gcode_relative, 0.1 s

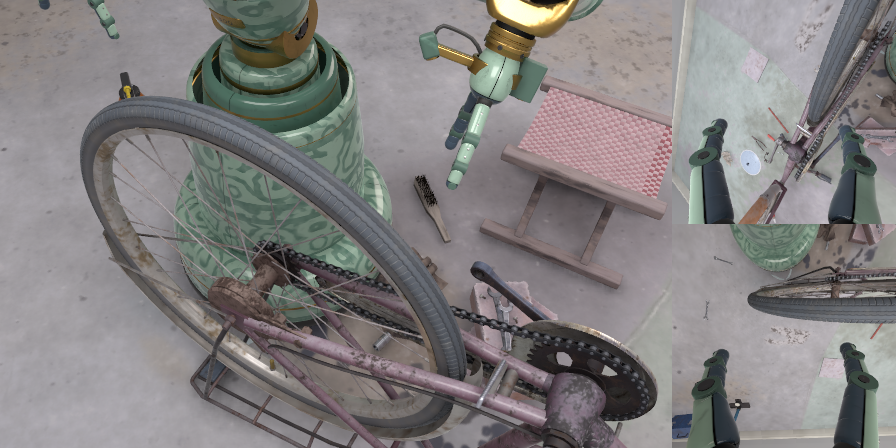R 356 29 843, 0 0 -100, 0 100 0, 83, tips 0 -50 96, 0 49 97. L 339 455 844, 50 -9 -86, -83 -33 -45, 83, tips 0 50 96, 0 -49 97. Camera 732 572 1264, -53 -31 -79, -52 86 0

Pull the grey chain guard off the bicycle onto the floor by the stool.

T2 G91 G1 X-4.3 Y2.1 Z-4.5 A0.6 B-1.0 C-0.3 S83.2
